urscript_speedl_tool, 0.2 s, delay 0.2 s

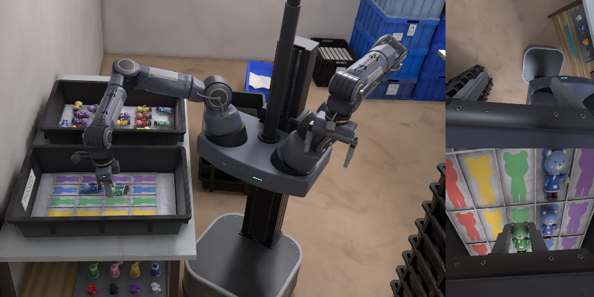R -278 1123 1251, 13 99 2, -12 0 99, 30. L 378 809 1118, 0 100 0, -87 0 50, 110. Base. Camera 1184, 6 59 81, 100 -9 0

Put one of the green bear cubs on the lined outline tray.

speedl(in_tool([0.012, 0.000, 0.109, 0.02, -0.04, 0.00]), a=5) # right
rq_move(203) # right
speedl(in_tool([0.000, 0.000, 0.000, 0.00, 0.00, 0.00]), a=5) # left
rq_move(0) # left
set_base([0.000, 0.000, 0.00])
